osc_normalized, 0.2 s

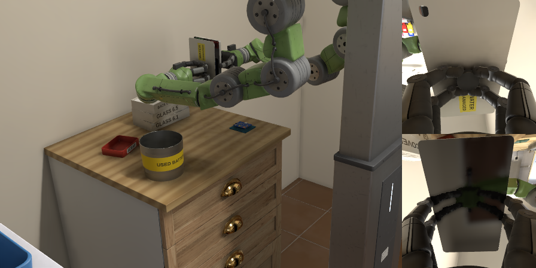R 510 -11 1113, 8 100 -2, -100 8 3, 119, tips 19 -69 148, 18 66 147, -18 67 147, -18 -67 148. L 514 16 1116, 0 -100 0, 100 0 1, 12, tips 19 12 128, 18 -16 127, -18 -6 128, -18 5 128. Base. Camera -632 1231 1628, 63 -65 -41, -74 -67 -6

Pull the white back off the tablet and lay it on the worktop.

[-0.004, -0.008, -0.002, 0.000, 0.000, 0.000, -0.65, 0.000, 0.000, 0.000, 0.000, 0.000, 0.000, 0.000, 0.000, 0.000, 0.000, 0.000, 0.000, 0.001, 0.008, 0.000, 0.000, 0.000, 0.000, 1.00, 0.000, 0.000, 0.000, 0.000, 0.000, 0.000, 0.000, 0.000, 0.000, 0.000, 0.000, 0.000, 0.000, 0.000, 0.000]
